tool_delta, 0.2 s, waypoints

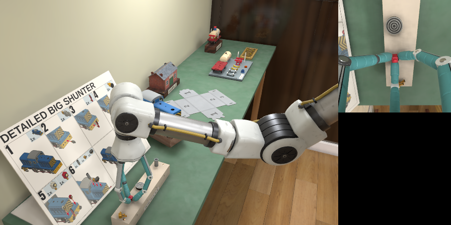R -104 626 591, -3 100 -6, 58 -4 -81, 9, tips 0 -11 199, 11 7 200, -8 5 200. Base. Camera 676, 0 51 86, 100 -1 0

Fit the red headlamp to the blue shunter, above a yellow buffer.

R500500500500500500491t500508498i494490496m502498499 B500500500
